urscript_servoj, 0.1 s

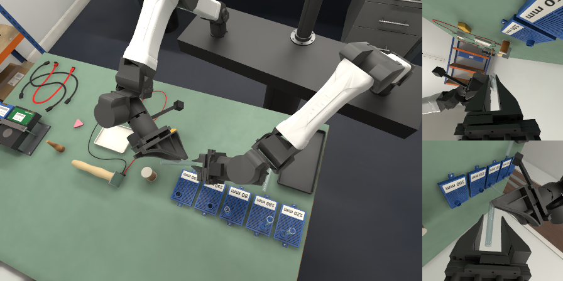R joints 7 45 70 20 43 26, 590 -101 147, 39 78 -48, -23 59 77, 37. L joints 23 53 71 -11 43 6, 581 -63 121, 29 -92 -27, 85 37 -38, 13. Camera 711 137 731, -31 -30 -90, -51 85 -10
servoj([0.1144, 0.7797, 1.2238, 0.3529, 0.7494, 0.4475]) # right
rq_move(128) # right
servoj([0.4051, 0.9212, 1.2357, -0.1846, 0.7466, 0.0995]) # left
rq_move(212) # left

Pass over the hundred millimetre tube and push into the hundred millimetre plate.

servoj([0.1308, 0.8466, 1.1224, 0.3933, 0.7634, 0.4476]) # right
rq_move(150) # right
rq_move(246) # left
